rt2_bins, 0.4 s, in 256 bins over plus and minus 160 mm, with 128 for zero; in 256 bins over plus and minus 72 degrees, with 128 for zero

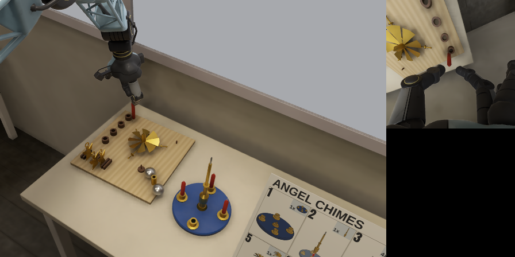R 903 -169 121, 12 -8 -99, 77 64 4, 24, tips 0 -25 176, 30 124 157, 0 22 178, -30 125 157. Camera 24 -406 852, 72 1 -70, 10 -99 9

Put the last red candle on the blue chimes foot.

0 127 127 112 127 127 128 215 128 128 128 128 128 128 128 128 128 128 128 128
